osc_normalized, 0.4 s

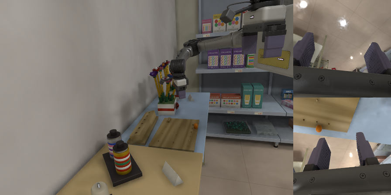R 466 -199 197, -7 -10 -99, 9 -99 9, 50. L 342 327 466, 0 0 -100, 0 -100 0, 94. Base. Camera 644 832 525, 2 -95 -30, -100 1 -9

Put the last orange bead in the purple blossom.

[-0.294, 0.299, -0.490, 0.084, -0.061, -0.039, 0.07, 0.000, 0.000, 0.000, 0.000, 0.000, 0.000, -1.00, 0.000, 0.000, 0.000]
